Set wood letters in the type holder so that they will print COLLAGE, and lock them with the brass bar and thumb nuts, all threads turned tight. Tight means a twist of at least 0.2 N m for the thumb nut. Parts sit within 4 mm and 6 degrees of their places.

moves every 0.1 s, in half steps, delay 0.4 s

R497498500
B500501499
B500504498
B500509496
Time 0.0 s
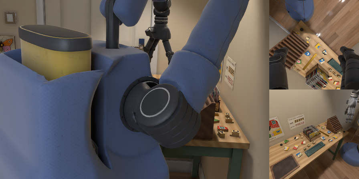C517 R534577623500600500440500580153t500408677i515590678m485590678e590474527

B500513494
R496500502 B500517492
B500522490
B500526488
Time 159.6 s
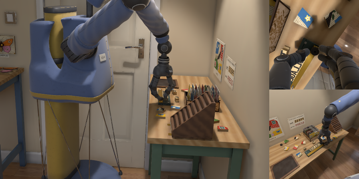C517 R546636692499600500411499454025t500476676i515523678m485523678e506503603

R497496503500404500500
R496498502500402500500
R496500502500404500500e495500496
R497500500500404500500
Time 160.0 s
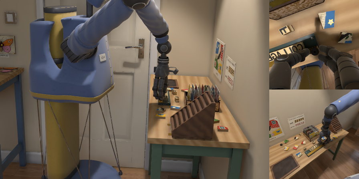C517 R546636692499600500465499406025t500476676i515523678m485523678e506502603

R496502502500404500500e496498499
R496504502500404500500
R497502500500412500500e498502496
R497502500502434501500
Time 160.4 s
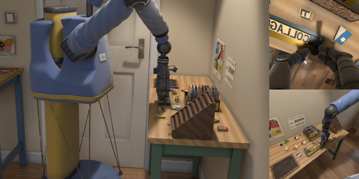C517 R545636692499600500535500406025t500476676i515523678m485523678e506501604

R499502502500458500500
R499502502500480500500
hold
hold
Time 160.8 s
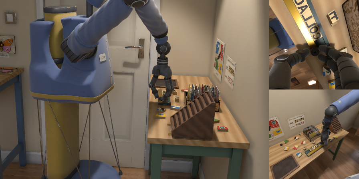C517 R545637692500600499587500451025t500476676i515523678m485523678e506500605

R497496503500508500500t500503500i500497500m500498500
R499496504500518500500t500504500i500495500m500496500
R500498503498536499500t500504500i500495500e500500500
R500498503498556499500t500503500m500496500
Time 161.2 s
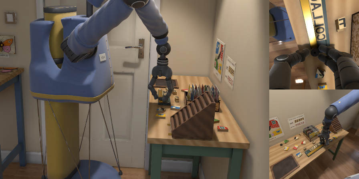C517 R545638692499600500595501469025t500476676i515523678m485523678e506501604

R499498504500576500500t500507498i500495498m500496499e500506497
R500498503500590500500t500517493i500487495m500488496
R500498503500596500500t500523489i500482492m500484493
R500498503498596499500t500520491i500485494m500487495e502508494
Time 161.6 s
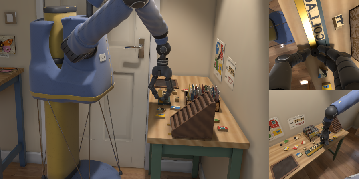C517 R545637692500600500590500456019t500479676i515519678m485520678e506501604

R502496501498596499500t500518493i500486495
R502496501498598499500e499506494
R502496501500598500500t500517493i500487495
R502496501500598500500t500516493m500489496e498508493
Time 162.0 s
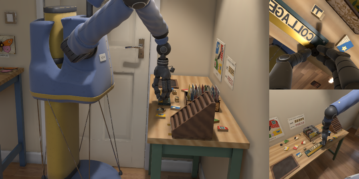C517 R545638692499600500546500411013t500481676i515517677m485517677e507502604

R500496500500596500500t500514494i500489496m500491497
R500496500498596499500i500490496e499508494
R500496500498598499500t500513495i500490497m500492497
R500496500498596499500i500491497e499508494
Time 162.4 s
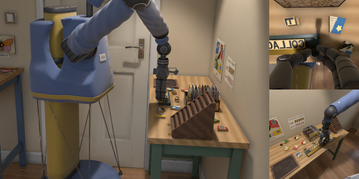C517 R546638693499600500475500403013t500481676i515517677m485517677e507503603

R500496500500596500500t500512495
R500496500500598500500t500511496m500493498e498506493
R498498499500598500500i500491497
R497496500498598499500e498506493
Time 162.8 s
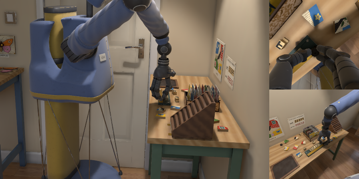C517 R546638692500600500417499444014t500481676i515517678m485517677e507504603

R497496500498596499500i500492497
R497498500499596502500t500510496e498508493
R497498500500596500500m500494497
R497496500498596499500t500509497m500494498e498508493
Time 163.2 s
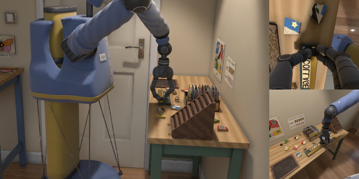C517 R546638692499600500401499514014t500481676i515517678m485518677e507506601

R497496500498598499500i500493497
R497496503500596500500i500492497m500493498e498508493
R497496503500596500500
R496496502500598500500e497508495
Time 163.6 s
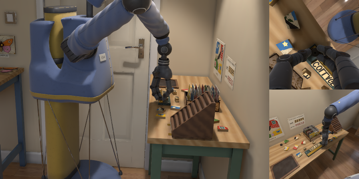C517 R546638691499600500435500576014t500481676i515517678m485518677e507507601

R497498503498598499500i500493497m500495498
R497496503498598499500t500508497i500493498e499508494
R497496503500596500500
R497496503500598500500e498508493
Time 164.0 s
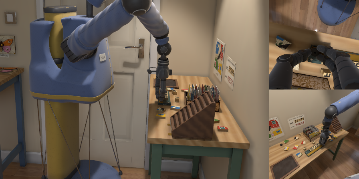C517 R546638691499600500501500600014t500481676i515517678m485518677e507508600

R497496503500596500500
R499496504498586499500e499506494
R499498504498566499500
R499496504500544500500i500494498m500496499
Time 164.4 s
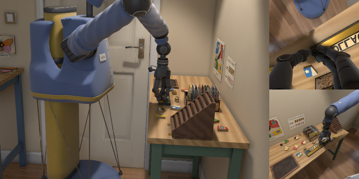C517 R545638691499600500567501574015t500481676i515517678m485518677e508509599

R499496502t500508497
R499498502500504500500t500507497i500495498
hold
hold
